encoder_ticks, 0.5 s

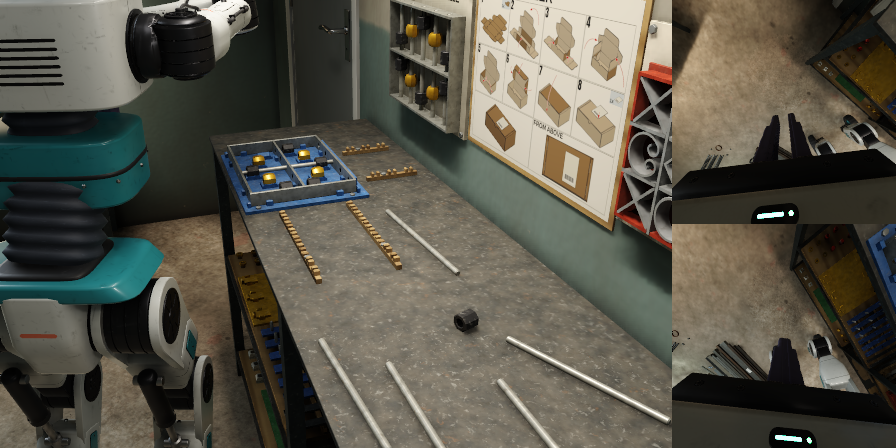R joints 93 9 -96 102 -89 84 118, 366 30 79, 0 0 -100, -42 -91 0, 0. L joints 94 10 -106 41 -75 83 5, 626 145 80, -1 0 -100, -42 -91 0, 17. Torso joints 332. Base. Camera -1024 -538 552, 90 5 -43, 4 -100 -2
3101,2148,957,3205,1037,3007,3385,0,3117,2159,838,2512,1190,2995,2103,17,332,0,0,2048

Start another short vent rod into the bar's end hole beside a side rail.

3101,2147,958,3205,1038,3007,3385,0,3117,2160,838,2515,1189,2993,2105,17,332,-124,17,1868
